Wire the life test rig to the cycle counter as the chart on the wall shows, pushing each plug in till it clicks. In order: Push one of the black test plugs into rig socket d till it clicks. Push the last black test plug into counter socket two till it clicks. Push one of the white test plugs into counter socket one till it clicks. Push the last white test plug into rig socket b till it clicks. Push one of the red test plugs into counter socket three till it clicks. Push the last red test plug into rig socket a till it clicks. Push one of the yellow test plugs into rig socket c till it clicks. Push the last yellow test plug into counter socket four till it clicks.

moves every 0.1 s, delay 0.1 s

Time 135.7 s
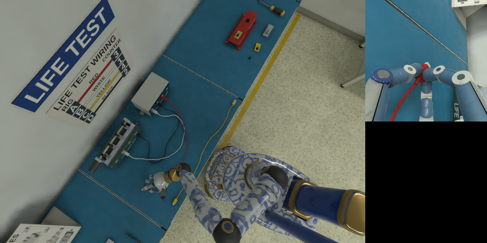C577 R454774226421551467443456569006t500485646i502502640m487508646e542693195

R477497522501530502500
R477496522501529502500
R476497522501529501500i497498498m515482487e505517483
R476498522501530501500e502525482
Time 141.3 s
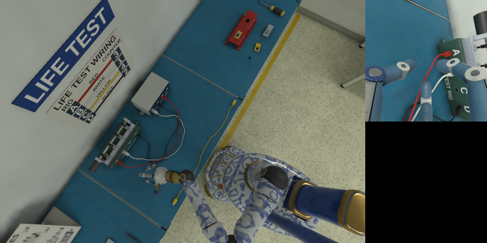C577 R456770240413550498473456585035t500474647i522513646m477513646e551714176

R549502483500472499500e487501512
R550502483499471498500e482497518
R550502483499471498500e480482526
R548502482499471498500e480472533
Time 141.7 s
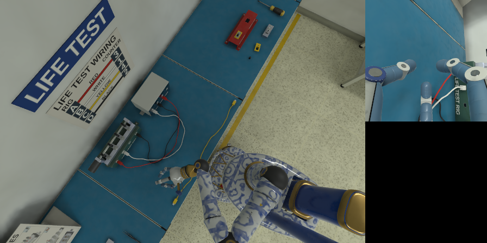C577 R477771232421551466442455568035t500475647i522513646m477513646e547712180

R547502481499471499500e482470534
R541505481499471498500e484478531
R532508480499473498500e488486525
R514512482500479498500e492491518
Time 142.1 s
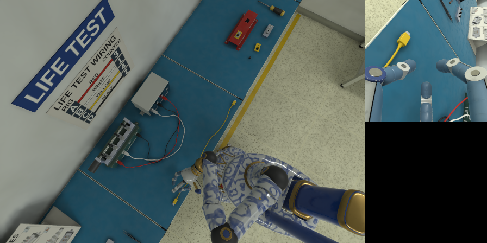C577 R497773224440552439420456541035t500475647i522513646m477513646e540701191

R500514485500485499500e493494514
R496510491e495497509
hold
hold
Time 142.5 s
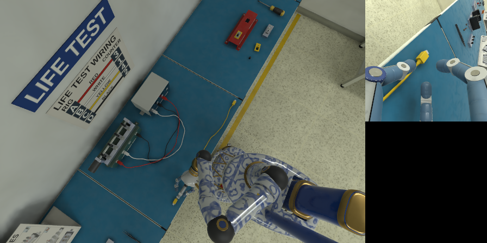C577 R500778218455553428413457523035t500475647i522513646m477513646e538699197

R500500500500499500500
hold
hold
R497502496
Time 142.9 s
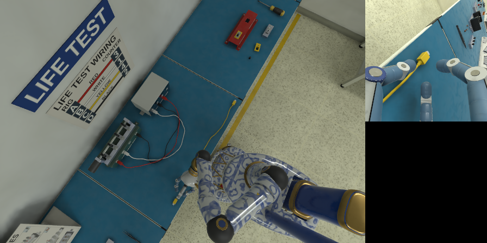C577 R500778217456553427412457522035t500475647i522513646m477513646e537699197

R494504491e504492499
R491507485e505487502
R490508483e505486504
R491508485e503489504
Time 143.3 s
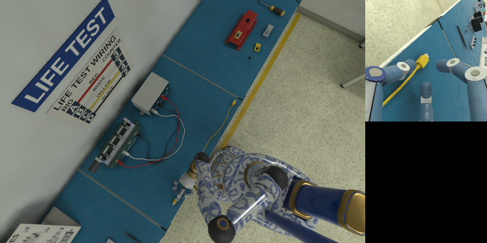C577 R498779214456553427412457522035t500475647i522513646m477513646e538696198

R493508488e501495502
R496508492
R497506495
R498503497
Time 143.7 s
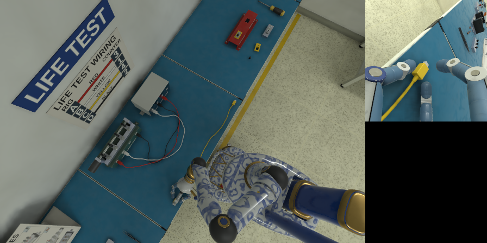C577 R495783208456553427412457522035t500475647i522513646m477513646e539694198

hold
Rt500499500
hold
Rt500503500i498499500m502499500
R500501501t500509500i493496500m506496500
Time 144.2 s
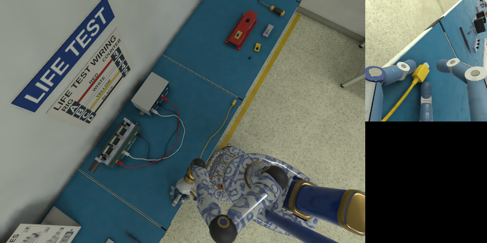C577 R494784208456553427412457522035t500475647i522513647m478513646e539695198

R500502501t500512500i490494500m509494500
Rt500505500i490494500m510494500
R500501500t500505500i495497500m504498500
R500501500t500504498i497498498m503498498
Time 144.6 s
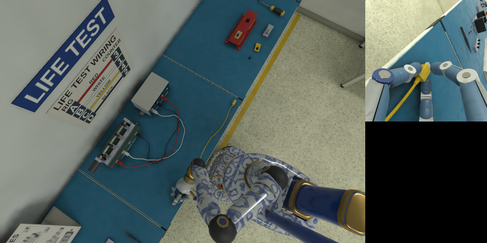C577 R494784208456553427412457522016t500484647i512507647m485509647e539695198

R500502500t500511495i491495494m509494494
R500501500t500515492i485491490m517488489
Rt500516492i485491490m518486488
R500499500i490494494m518484488
